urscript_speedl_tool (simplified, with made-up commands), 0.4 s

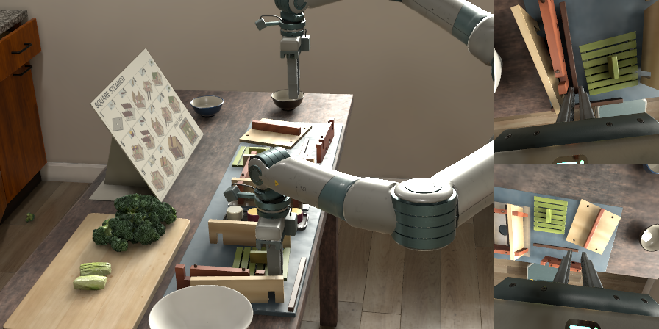R 88 812 2104, 0 100 0, 20 0 98, 22. L 12 948 1394, 0 100 0, 20 0 98, 10. Base. Camera 976, -2 44 90, 100 5 0

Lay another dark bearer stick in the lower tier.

right: speedl(in_tool([0.000, 0.000, 0.000, 0.00, 0.00, 0.00]), a=5)
right: rq_move(210)
left: speedl(in_tool([-0.053, 0.096, -0.119, 0.00, 0.00, 0.00]), a=5)
left: rq_move(255)
set_base([0.000, 0.000, 0.000])
